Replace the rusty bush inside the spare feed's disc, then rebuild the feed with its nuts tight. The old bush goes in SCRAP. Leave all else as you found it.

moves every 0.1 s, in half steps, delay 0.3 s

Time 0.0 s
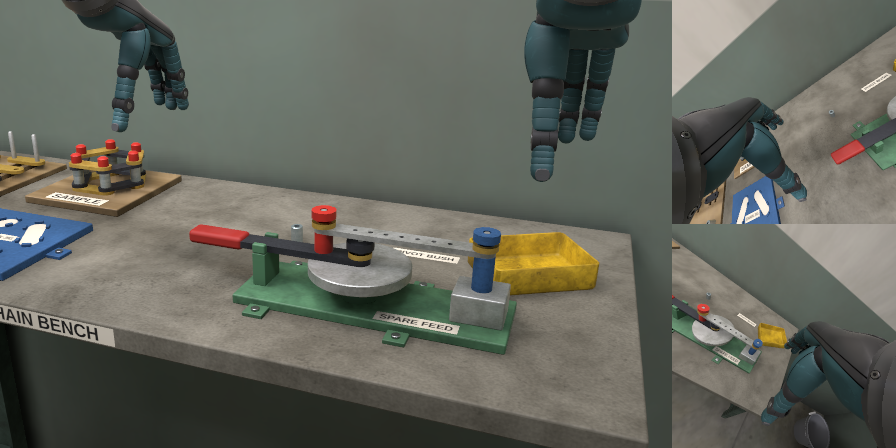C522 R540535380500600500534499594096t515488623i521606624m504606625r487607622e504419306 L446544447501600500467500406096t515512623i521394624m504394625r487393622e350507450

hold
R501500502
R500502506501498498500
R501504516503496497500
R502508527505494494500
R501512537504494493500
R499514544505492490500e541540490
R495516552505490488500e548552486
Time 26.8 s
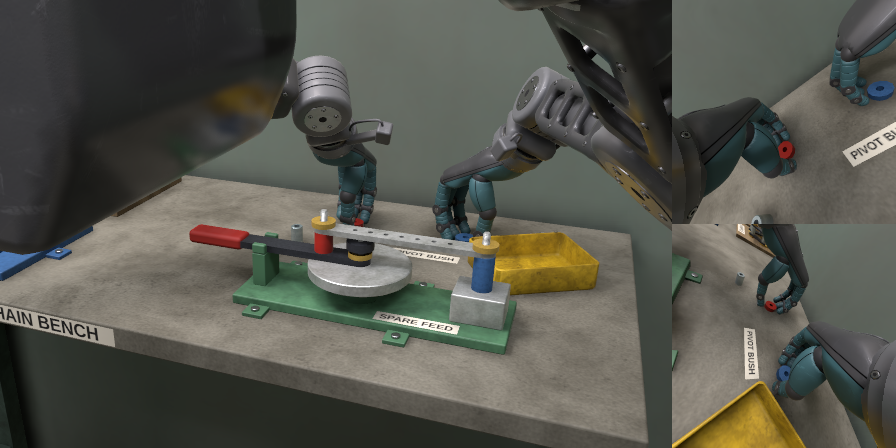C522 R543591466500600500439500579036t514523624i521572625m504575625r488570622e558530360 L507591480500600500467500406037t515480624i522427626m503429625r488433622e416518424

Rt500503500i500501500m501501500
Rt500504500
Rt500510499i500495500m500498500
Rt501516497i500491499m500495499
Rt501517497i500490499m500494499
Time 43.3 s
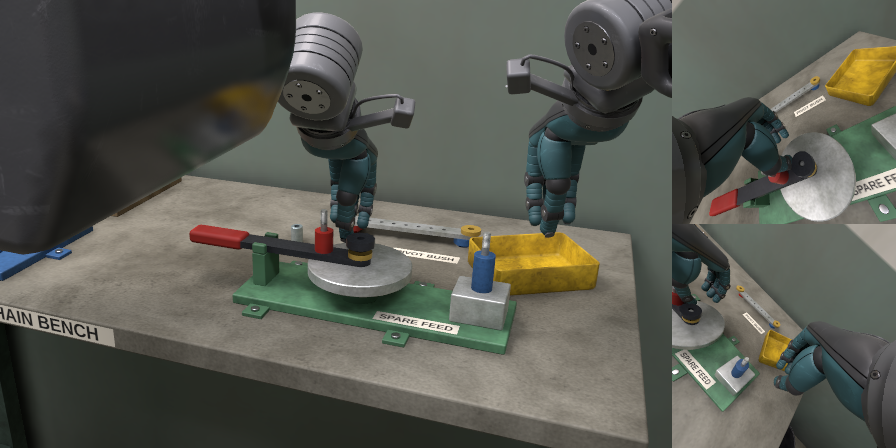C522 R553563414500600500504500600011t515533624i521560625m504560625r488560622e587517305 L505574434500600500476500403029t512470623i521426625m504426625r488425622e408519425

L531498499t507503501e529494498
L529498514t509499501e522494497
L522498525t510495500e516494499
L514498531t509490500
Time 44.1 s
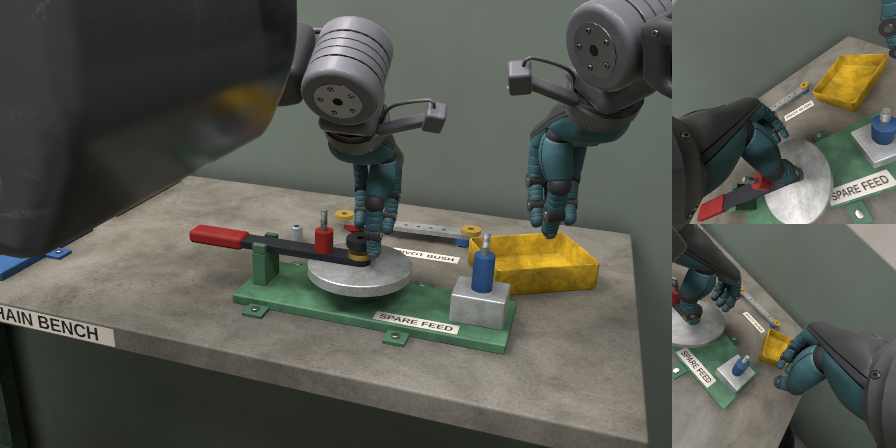C522 R553564413500600500504500600011t515533624i521560625m504560625r488560622e587517305 L512575432500600499476499403051t521491625i521426625m504426625r488425622e415519424

L468502499t494497500
L473504487t492501501
L479504477t490506501
L486504467t490510501
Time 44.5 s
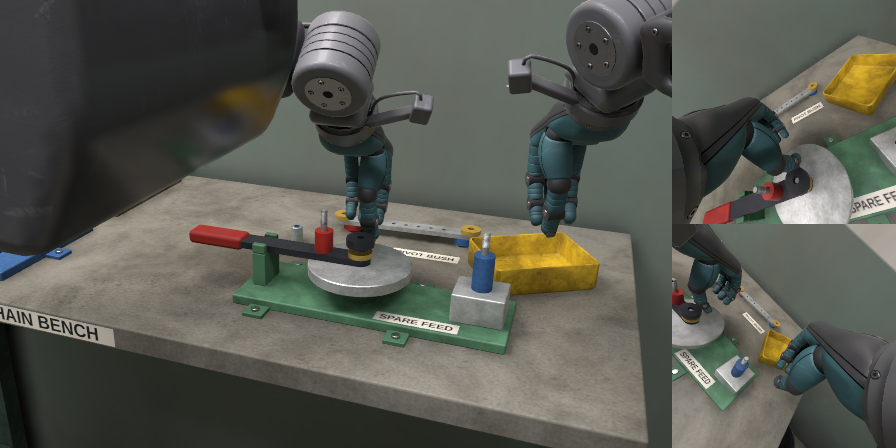C522 R553563413500600500504500600011t515533624i521560625m504560625r488560622e587517305 L508574436500600500476500403032t524472623i521426625m504426625r488425622e412518425

L496504459t492513502
L510504457t497515502
L518502463t501513502e524502495
L516500476t504508501
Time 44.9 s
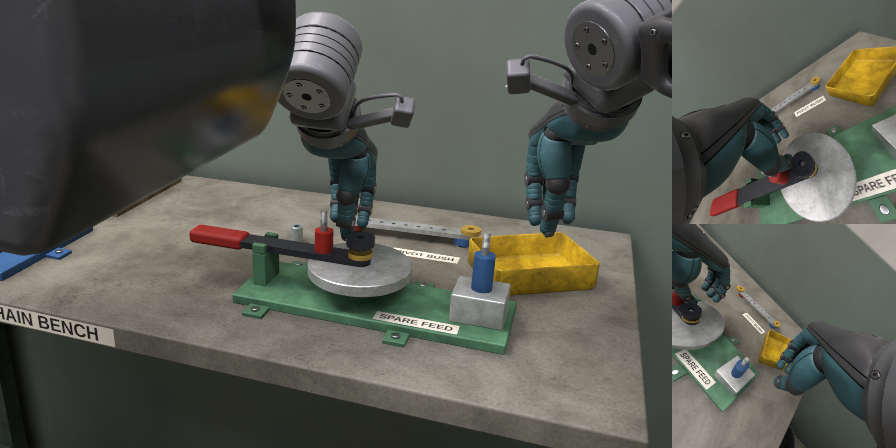C522 R553564414500600500504500600011t515533624i521560625m504560625r488560622e587517305 L504574433500600500476500403030t511470622i521426625m504426625r488425622e408519425

Lt505502500
Lt504497500
Lt503496500
Lt502496500
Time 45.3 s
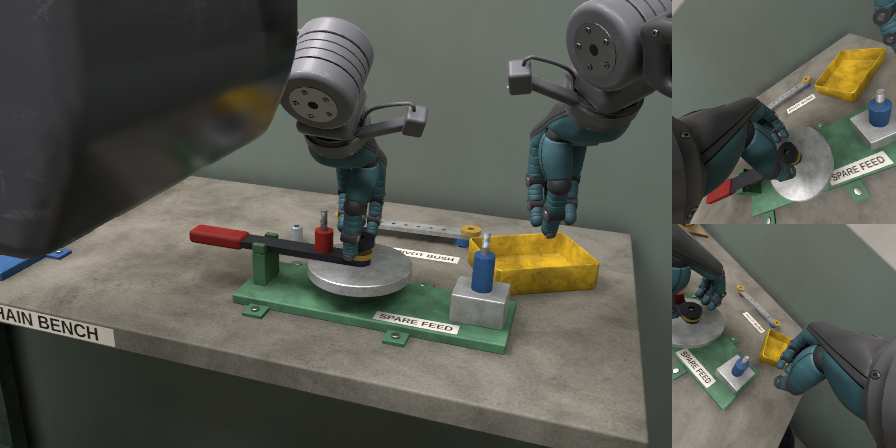C522 R553564413500600500504500600011t515533624i521560625m504560625r488560622e587517305 L507575427500600500476500403045t511485625i521426625m504426625r488425622e411520424

L490498507
L468496518
L465496529t501497500
L485498534
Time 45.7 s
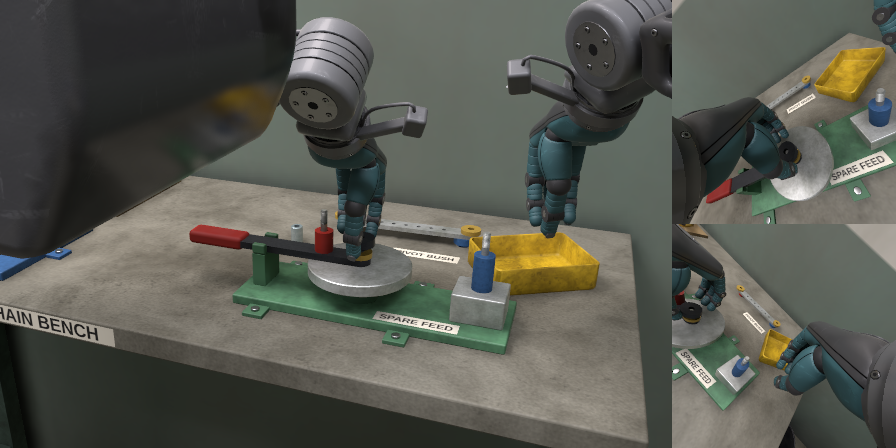C522 R553564413500600500504500600011t515533624i521560625m504560625r488560622e587517305 L507575427500600500476500403042t514483625i521426625m504426625r488425622e411520424

L512498517t500499500
L524500489t500501500
L529500472
L538500474e539500492
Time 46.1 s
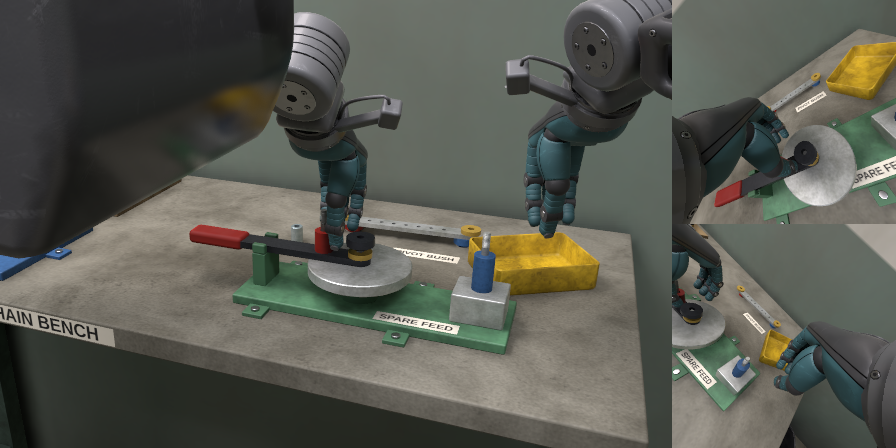C522 R553564413500600500504500600011t515533624i521560625m504560625r488560622e587517305 L502574432500600500476500403039t515480625i521426625m504426625r488425622e406519425

L546500492t506500500e542494494
L547498517t509497500
L538498522t509492500
L526498503t505489499
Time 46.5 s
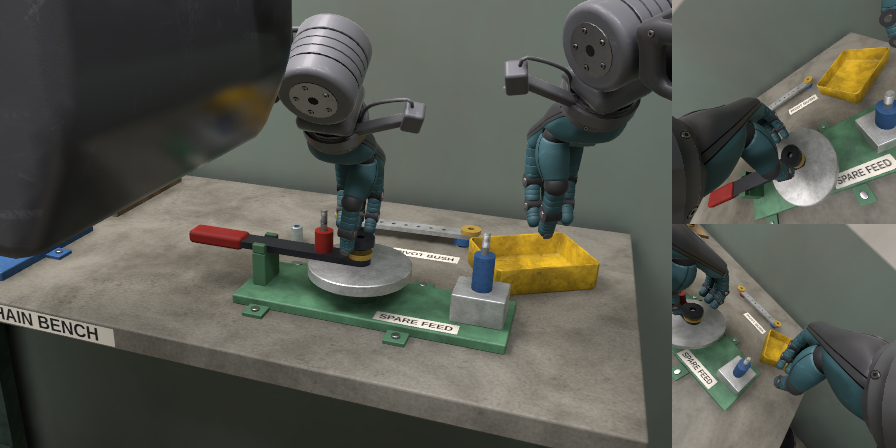C522 R552564413500600500504500600011t515533624i521560625m504560625r488560622e587517305 L508574428499600500476499403045t509486624i521426625m504426625r488425622e411520424

L497500476t501492499
L459500460t498499500
L435500480t497502500
L430502517e434494516
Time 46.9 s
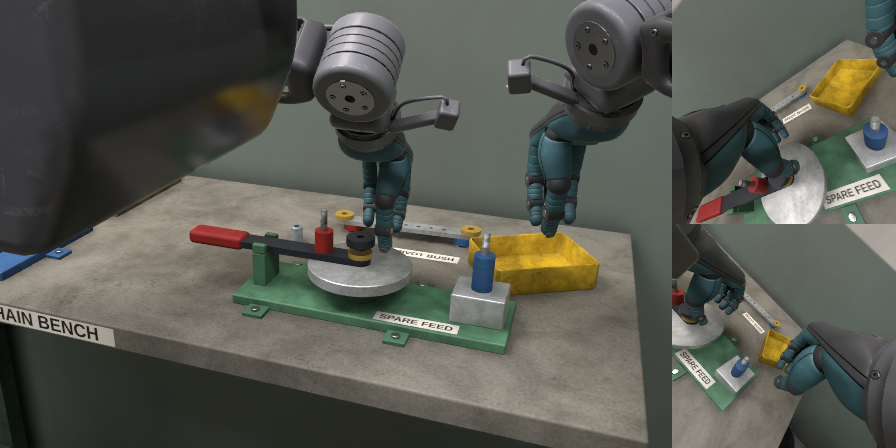C522 R553563413500600500504500600011t515533624i521560625m504560625r488560622e587517305 L514574429500600500476500403039t518480624i521426625m504426625r488425622e418519423

L454500541t498501500
L488500543
L515500521
L524500489
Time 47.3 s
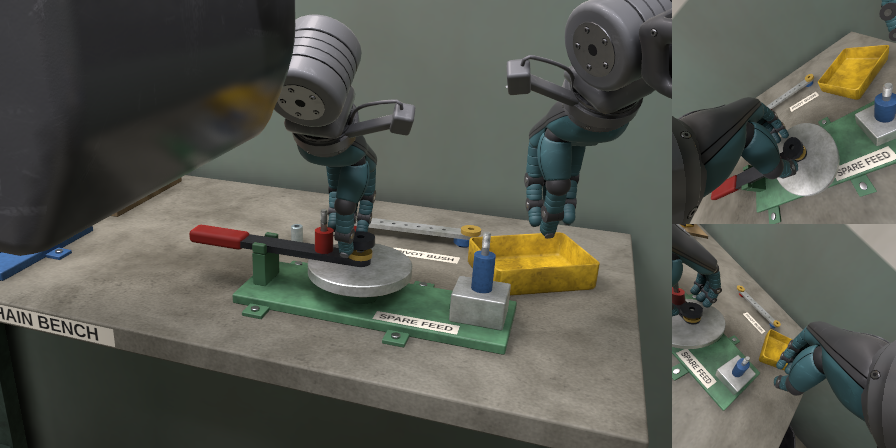C522 R553564413500600500504500600011t515533624i521560625m504560625r488560622e587517305 L503574428500600500476500403040t516481624i521426625m504426625r488425622e409520424

L527500473
L538500474t504501501
L548498492
L548498515t510497501e541492496
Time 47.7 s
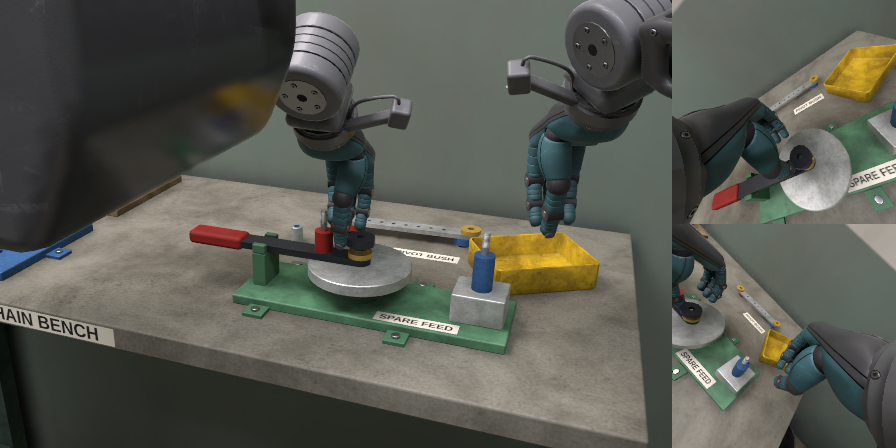C522 R553564413500600500504500600011t515533624i521560625m504560625r488560622e587516305 L504574431500600500476500403039t511480624i521426625m504426625r488425622e408519425

L537498520t510492500
L524498503t505489499
L497500476t500494499
L461502462t497499500
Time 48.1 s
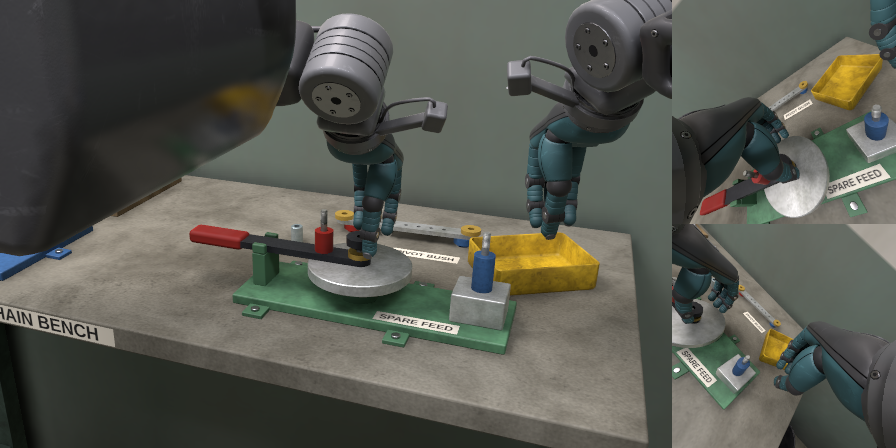C522 R553564413500600500504500600011t515533624i521560625m504560625r488560622e587517305 L513574430500600499476499403047t516488625i521426625m504426625r488425622e415519423

L435502480t497501500
L430500517
L454500541t499501500e450488515
L488498543e482486510
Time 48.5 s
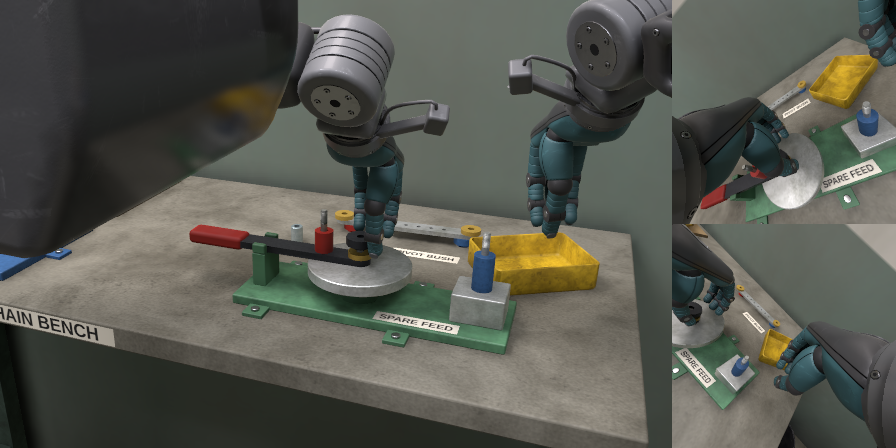C522 R553564413500600500504500600011t515533624i521560625m504560625r488560622e587517305 L511574426500600500476500403039t518479624i521426625m504426625r488425622e415520423

L515500521e509492502
L523500487e524502495
L527500471e531504493
L538500474
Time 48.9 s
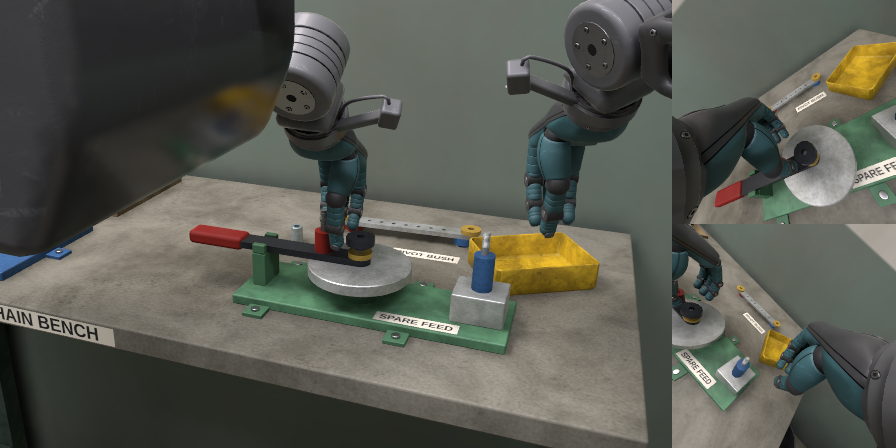C522 R553564413500600500504500600011t515533624i521560625m504560625r488560622e587517305 L502574432500600500476500403040t516480624i521426625m504426625r488425622e406519426

L548498492t506501500
L549498517t509497500
L538498522t507493500
L523500501t502492500
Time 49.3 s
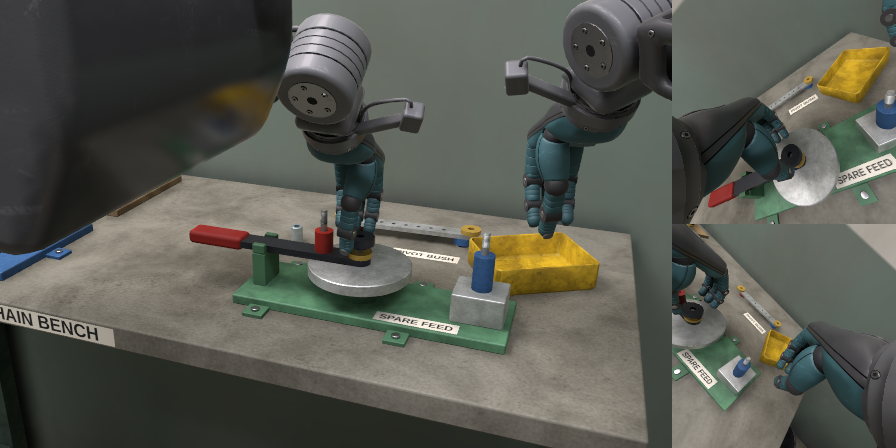C522 R552564413500600500504500600011t515533624i521560625m504560625r488560622e587517305 L507574428499600500476499403045t509486624i521426625m504426625r488425622e411519424

L496500472t499497500
L461500462t497500500
L434500482e444500515
L430502517e434492518
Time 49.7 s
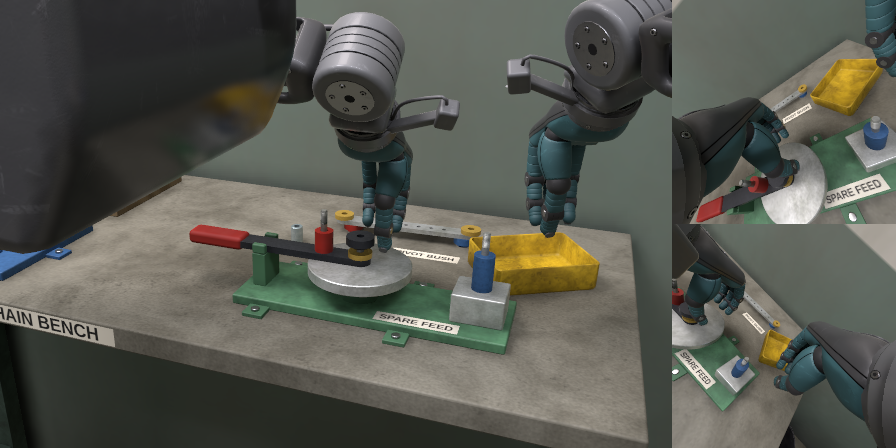C522 R553564413500600500504500600011t515533624i521560625m504560625r488560622e587517305 L514574429500600500476500403039t518480624i521426625m504426625r488425622e418519423

L454500541
L490500543
L515500521
L524500489
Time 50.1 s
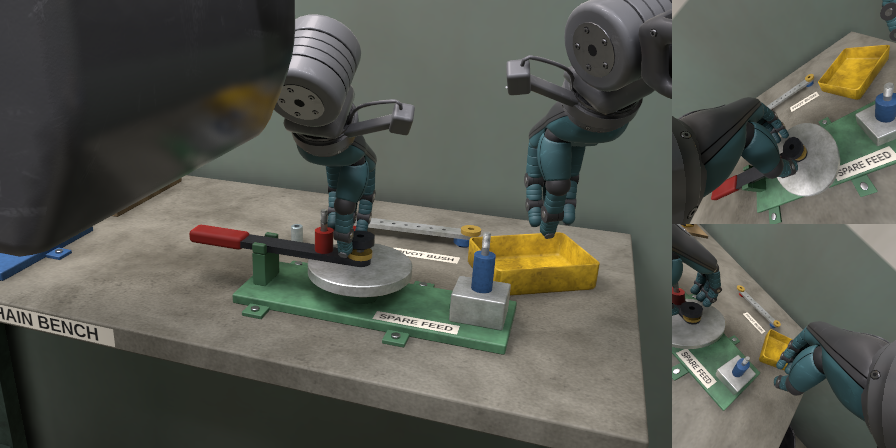C522 R553564413500600500504500600011t515533624i521560625m504560625r488560622e587517305 L503574428500600500476500403040t515480624i521426625m504426625r488425622e409519425

L527500471
L536500474
L544498495t505498500
L544498520t505495500
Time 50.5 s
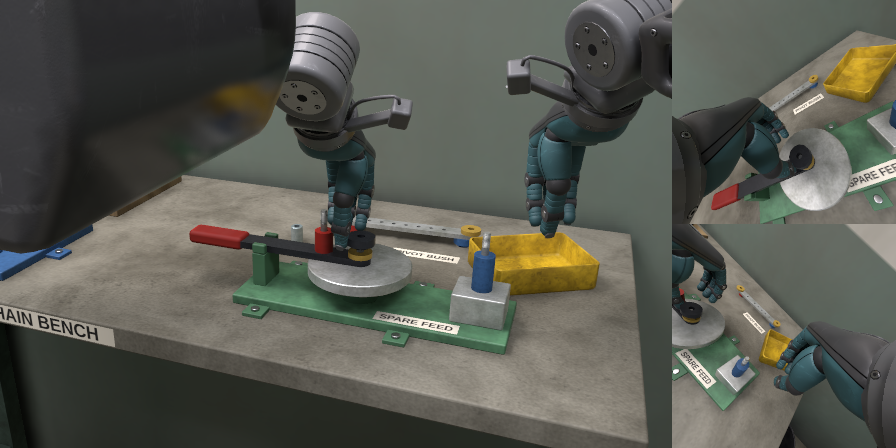C522 R553564413500600500504500600011t515533624i521560625m504560625r488560622e587516305 L504574431500600500476500403041t512482624i521426625m504426625r488425622e408519425

L534498523t503492500e530490497
L523500501t500492499e524494497
L497500476t499494499e504500499
L462498463t498500500
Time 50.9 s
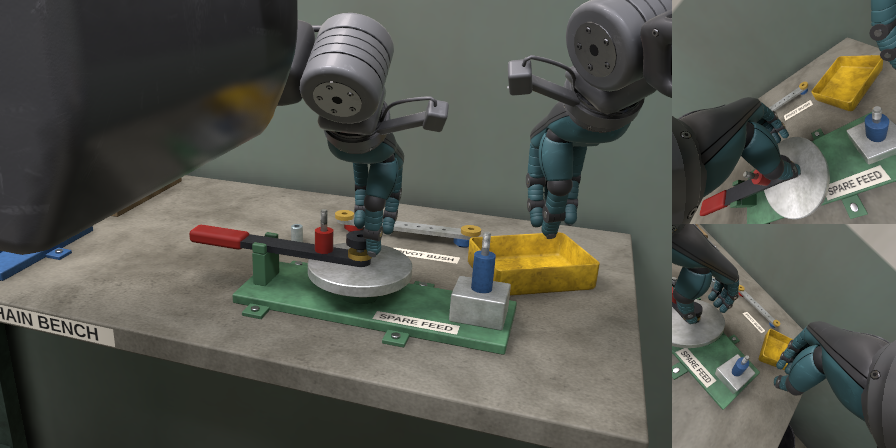C522 R553564413500600500504500600011t515533624i521560625m504560625r488560622e587517305 L513574430500600500476500403044t518484625i521426625m504426625r488425622e415520423

L448496472t498502500
L465498488
Lt499502500
hold
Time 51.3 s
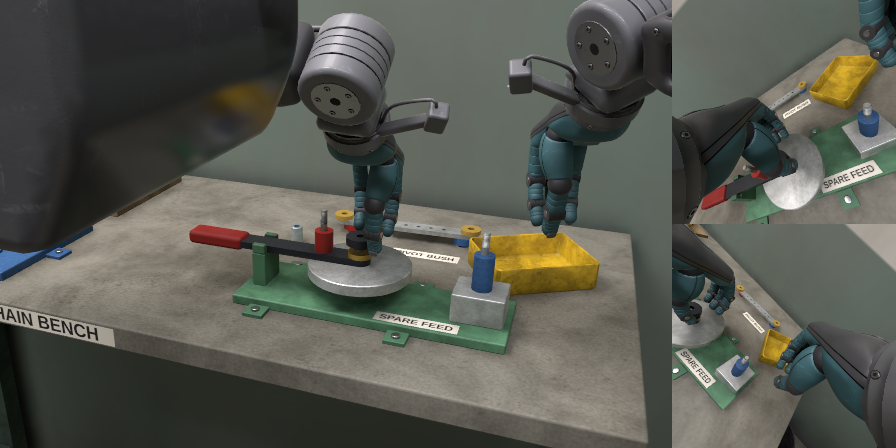C522 R553563413500600500504500600011t515533624i521560625m504560625r488560622e587516305 L510573426500600500476500403038t516479624i521426625m504426625r488425622e415519423

Lt500489500i500512500m500512500r500512500
hold
Lt500492500i500508500m500508500r500507500
Lt500496499i500501499m500499499r500503499
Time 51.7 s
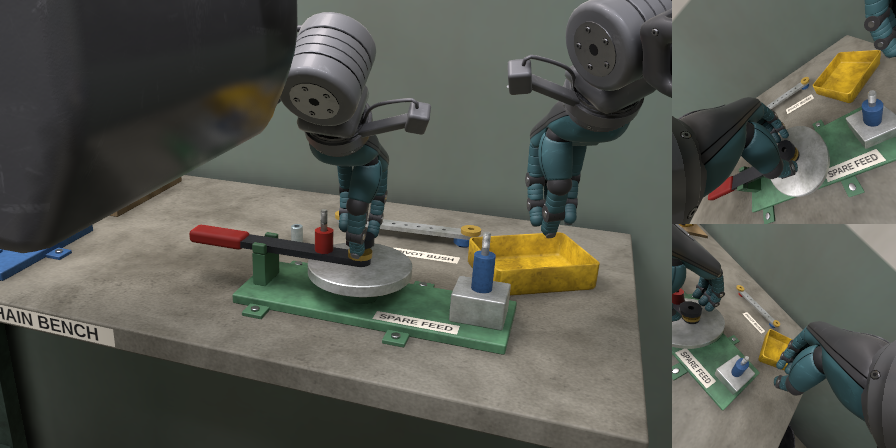C522 R553564413500600500504500600011t515533624i521560625m504560625r488560622e587516305 L507573425500600500476500403039t515480624i521426625m504426625r488426622e412520424

Lt501489497i500504498m501501498
Lt501483495i499508497m501503498r500501500
Lt501485495
Lt501484495i499510497m500507498r500502500
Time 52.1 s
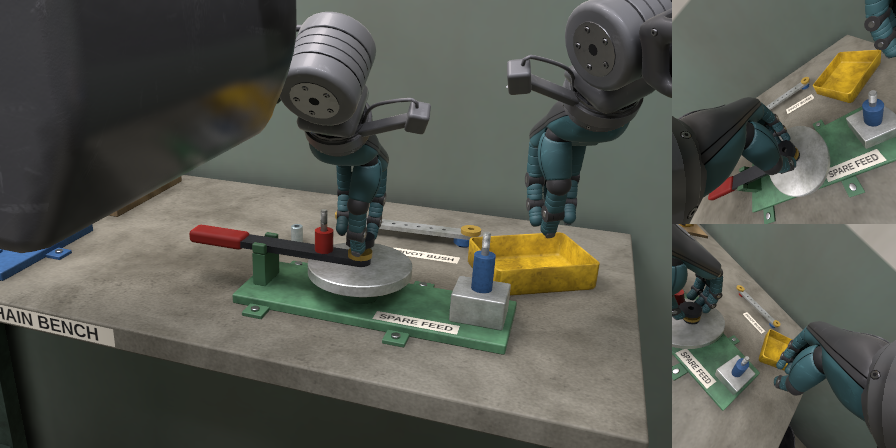C522 R553564413500600500504500600011t515533624i521560625m504560625r488560622e587516305 L507573425500600500476500403026t515474625i521433626m504433626r487436622e412520424

Lt500488497i500509498m500506498
Lt500490498i500507499m500505499
hold
hold
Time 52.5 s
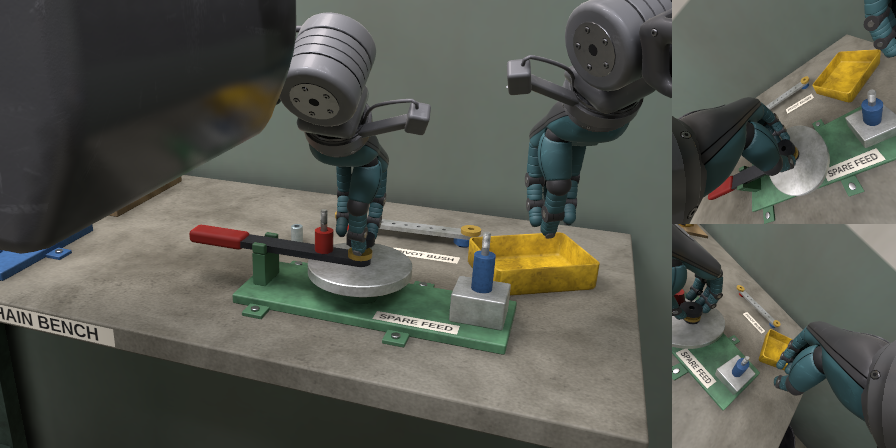C522 R553564413500600500504500600011t515533624i521560625m504560625r488560622e587516305 L507573425500600500476500403024t516472624i521434625m504433625r487438622e412520424

hold
L500496500
L500494500
L500494500
hold
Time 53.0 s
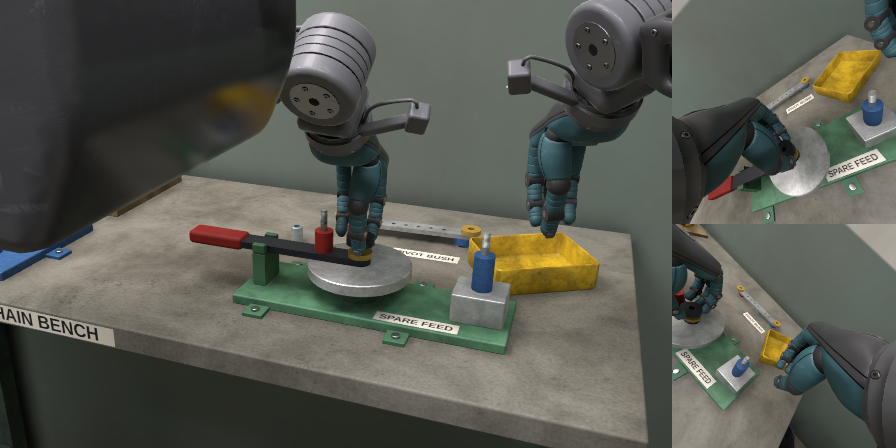C522 R553564413500600500504500600011t515533624i521560625m504560625r488560622e587516305 L507573425500600500476500403024t516473624i521434626m504434626r487439621e412520424

hold
hold
L500478500
R498498501t500494500i500506500m500506500r500506500 L498454501
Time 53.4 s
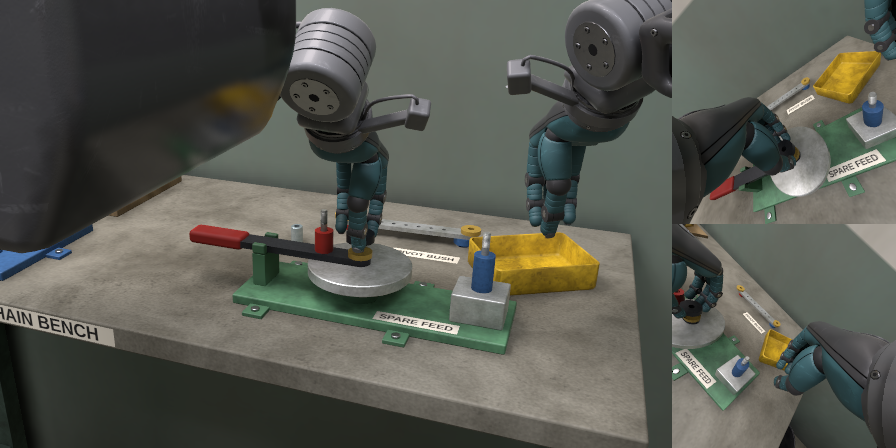C522 R553564413500600500504500600011t515533624i521560625m504560625r488560622e587516305 L507573425500600500476500403024t516473624i521434626m504433626r487439621e412520424

R490488503t500487500i500513500m500513500r500511500 L494436500
R477478507i500512500r500511500 L481436499500502500500e486472517
R450482513r500508500 L455456495500510500500t500488497i499507498e454476520
R422494519e478544546 L427480495500518500500t500486496i499508497m500505498e418484519
R398502522 L401502490498524501500t500485496i499509497m500506498e388490511
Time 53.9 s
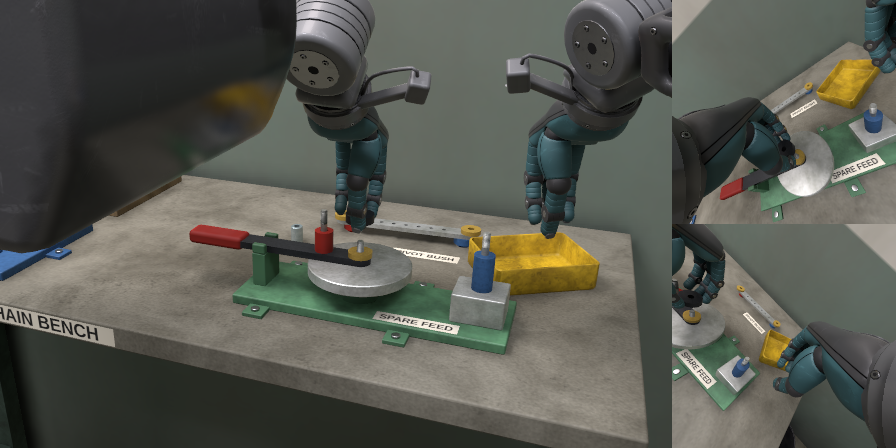C522 R552563413500600500504500600023t515528624i521566625m504566625r488566622e587517305 L507565425500600500476500403024t516473624i521434626m504433626r487439621e411517425

R392500524 L392508489498526501500t501484496e373488503
R393500526 L390512489500528500500t500487496i500507498m501505498e366484492
R393500526 L390512489500526500500t500489497e365478482
R397502525 L392510489498526501500i500506498e366472472
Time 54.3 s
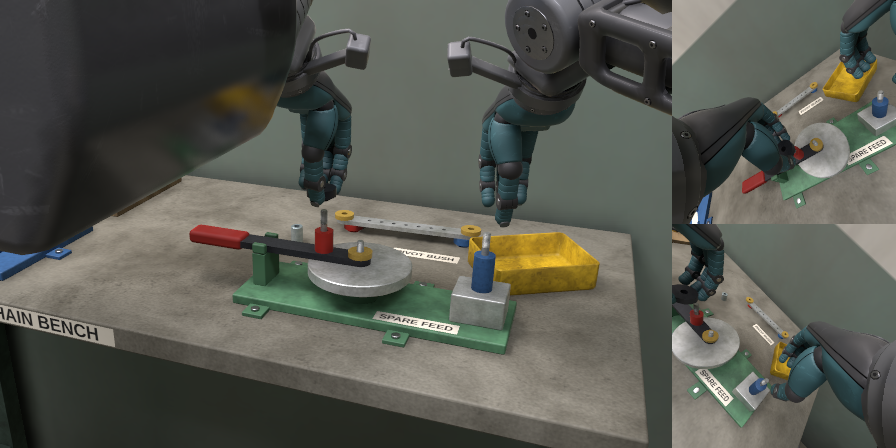C522 R541561416500600500504500600037t515521624i521573625m504573625r488574622e583524314 L497559424500600500468500405024t515473624i521434625m504434626r487439621e397513428

R403506523 L397512489498524501500e371470462
R426522516502500499500 L418526491498520501500
R451542511 L444548494500514500500
R480552502 L475574495
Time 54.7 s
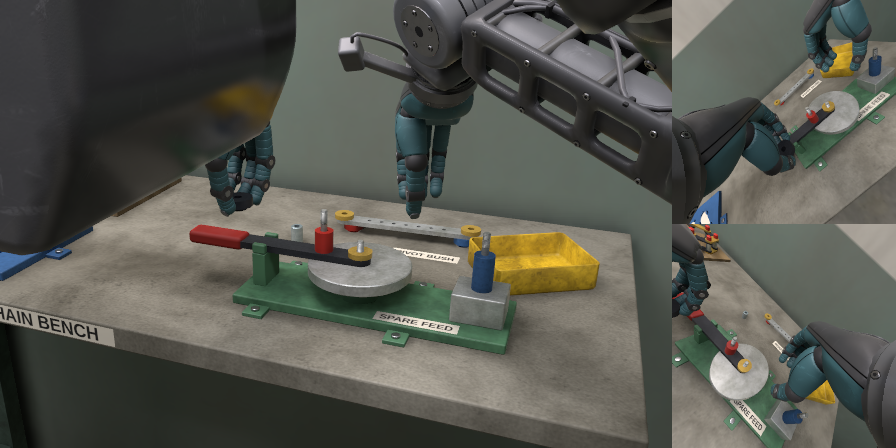C522 R517561422500600499504501600037t515521624i521573625m504573625r488574622e572536329 L472562422500600500449500414024t515473624i521434625m504433625r487439621e370509425

R494546502 L491594498
R500530500 L500598500498500501500e512534490
L500588500t500487497i499507499e515530493
L500566500t501486496i499508498e511524495
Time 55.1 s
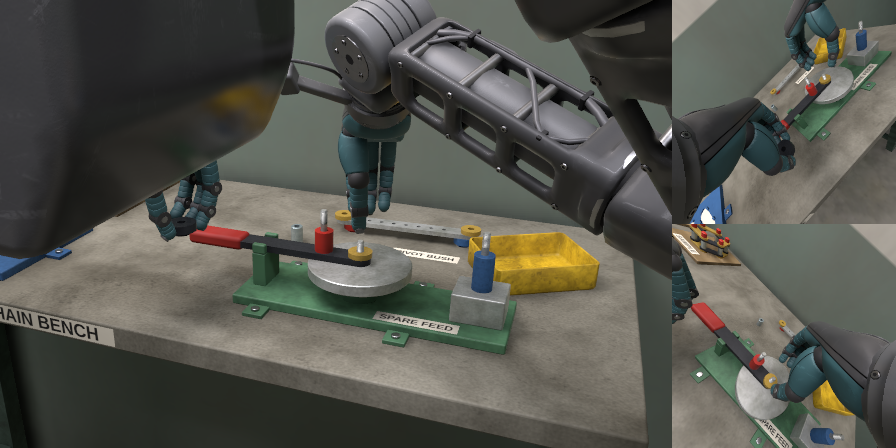C522 R506567424500600500504500600037t515521624i521573625m504573625r488574622e564541334 L459568421500600500440501420024t515473624i521434625m504433625r487439621e354508418

L500544500t501489497i500506498m500504498e507520494
L500520500t500496499i500502499m500502499e503508497
Lt500501500i500499500m500499500r500499500
Lt500504500i500497500m500497500r500496500
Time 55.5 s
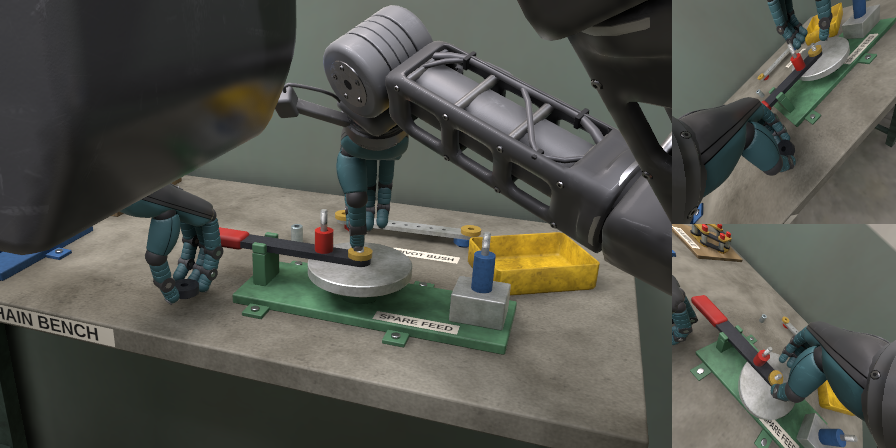C522 R506572424500600500504500600037t515521624i521573625m504573625r488574622e564542332 L459588420500600500440500420024t515472624i521434625m504433625r487439621e357515416

Lt500505500i500495500m500495500r500494500
Lt500508500i500493500m500492500r500487500
Lt500506500m500494500
Lm500497500
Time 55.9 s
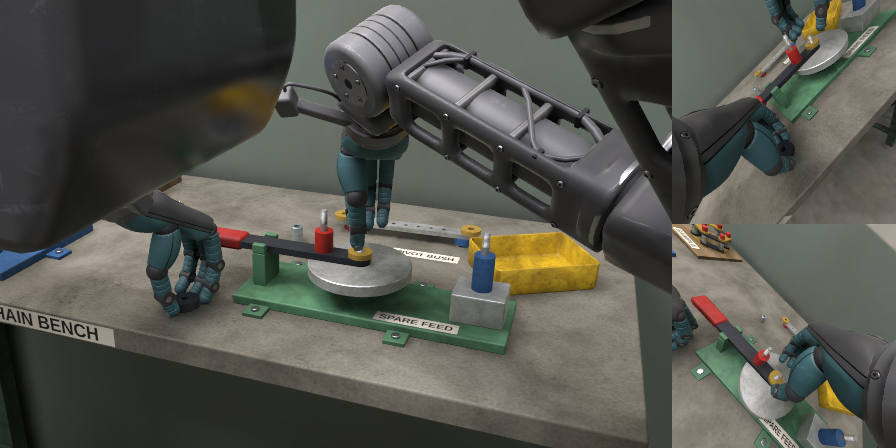C522 R506572424500600500504500600037t515521624i521573625m504573625r488574622e564542332 L459591420500600500440500420027t515474624i521433625m504432625r487437621e357516416

Li500498500
hold
hold
hold
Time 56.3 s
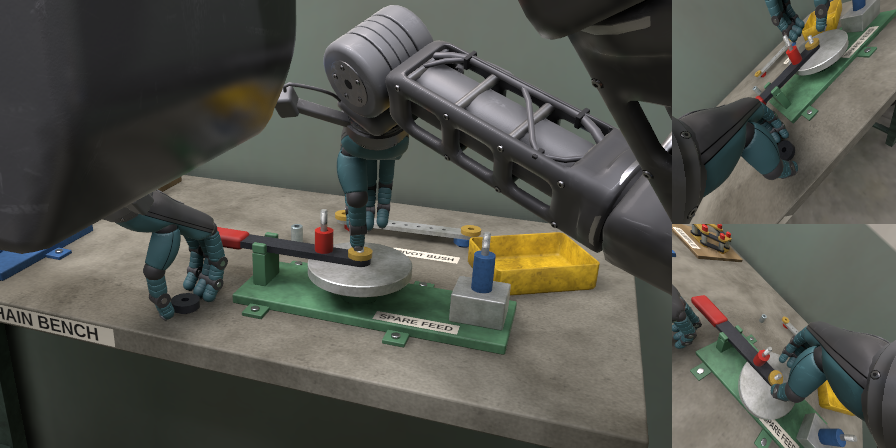C522 R506572424500600500504500600037t515521624i521573625m504573625r488574622e564542332 L459591420500600500440500420042t515481624i521426625m504424625r487425621e357516416

R501514502 L500478500
R502528501 L500454500
R502534499 L501426502
R500530500t500506500i500494500m500494500r500493500 L504416505t500499500r500501500
R500518500t500512500i500488500m500488500r500487500 L515428521501496498500t500494500i500502500m500502500e505470517
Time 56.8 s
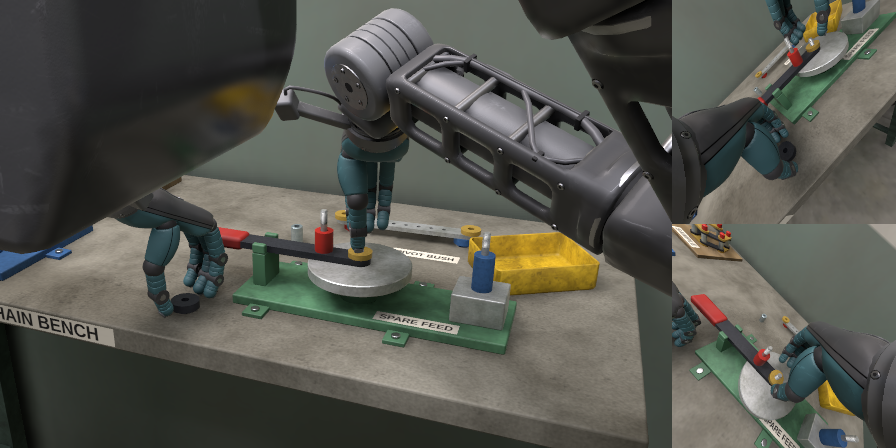C522 R506573425500600500504500600037t515521624i521573625m504573625r488574622e564542332 L459588420500600500440500420043t515482624i521425625m504424625r487424621e357515416

R500508500t500509500i500491500m500491500r500491500 L525454541501490498500t500499500i500499500m500501500
Rt500502499i500499499m500502499r500497499 L539480561501482496500t500494500i500503500m500502500
Rt501506498i499497498m500503499 L549496573500480494500t500502500i500501500
Rt501513495i499493497m500500498 L543504566501482496500
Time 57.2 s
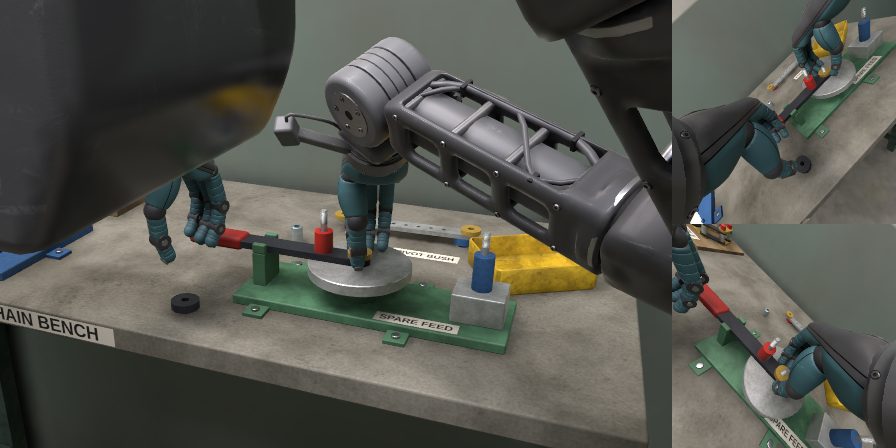C522 R506578425500600500504500600023t515528624i521567626m504565626r488565622e563543331 L461574423501600500442501419039t515479624i521425625m504425625r487425621e355510418

Rt501512496 L532504549501488496500
Rt501512496i500489497m500495499r500498500 L516502524501494498500m500499500
Rt500506499i500492499m500497500
hold
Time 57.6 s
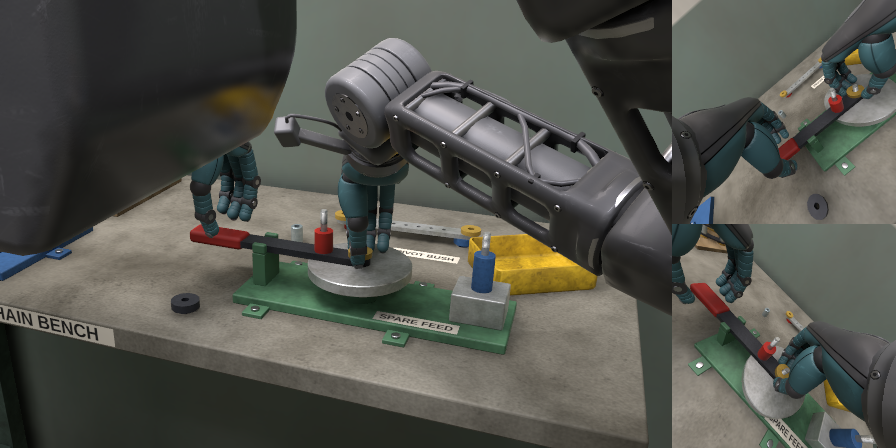C522 R506578425500600500504500600020t516531623i521567625m504567624r488564621e563543330 L469572436504600500452502412038t515480624i521426625m504427625r487425621e363511422

Rt500508498i500492498
Rt500508498i500493498m501499500
Rt500509498i500492498m501497500r500498500 L500500500
Rt500511497i500491498m500497499
